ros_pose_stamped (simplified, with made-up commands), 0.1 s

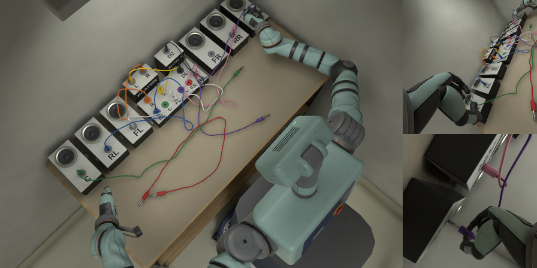R 669 -533 107, 47 -85 -24, 88 46 10, 3, tips 14 27 91, 15 47 93, 5 38 52. L 474 388 232, 23 -12 -97, -85 46 -26, 12, tips 14 -22 90, 14 -57 91, 6 -36 62. Base. Camera 132 350 1421, 23 -24 -94, -73 -68 0
right_pose: {position: {x: 0.6695, y: -0.5335, z: 0.1070}, orientation: {x: 0.433, y: 0.658, z: -0.284, w: 0.547}}
right_gripper: {position: 0.0031}
right_thumb: {thumb_x: 0.0143, thumb_y: 0.0272, thumb_z: 0.0914}
right_index: {index_x: 0.0152, index_y: 0.0474, index_z: 0.0931}
right_middle: {middle_x: 0.0054, middle_y: 0.0384, middle_z: 0.0523}
left_pose: {position: {x: 0.4741, y: 0.3881, z: 0.2322}, orientation: {x: -0.505, y: 0.853, z: -0.113, w: 0.069}}
left_gripper: {position: 0.0123}
left_thumb: {thumb_x: 0.0141, thumb_y: -0.0218, thumb_z: 0.0901}
left_index: {index_x: 0.0144, index_y: -0.0571, index_z: 0.0912}
left_middle: {middle_x: 0.0056, middle_y: -0.0362, middle_z: 0.0621}
base: {forward: 0.0000, left: 0.0000, turn_left: 0.000}

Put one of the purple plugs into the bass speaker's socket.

right_pose: {position: {x: 0.6699, y: -0.5335, z: 0.1046}, orientation: {x: 0.433, y: 0.658, z: -0.285, w: 0.547}}
right_gripper: {position: 0.0000}
right_thumb: {thumb_x: 0.0160, thumb_y: 0.0423, thumb_z: 0.0834}
right_index: {index_x: 0.0186, index_y: 0.0323, index_z: 0.0833}
right_middle: {middle_x: 0.0054, middle_y: 0.0388, middle_z: 0.0522}
left_pose: {position: {x: 0.4742, y: 0.3881, z: 0.2321}, orientation: {x: -0.505, y: 0.853, z: -0.113, w: 0.068}}
left_gripper: {position: 0.0121}
left_thumb: {thumb_x: 0.0141, thumb_y: -0.0217, thumb_z: 0.0901}
left_middle: {middle_x: 0.0056, middle_y: -0.0362, middle_z: 0.0622}
base: {forward: -0.0001, left: 0.0000, turn_left: 0.000}
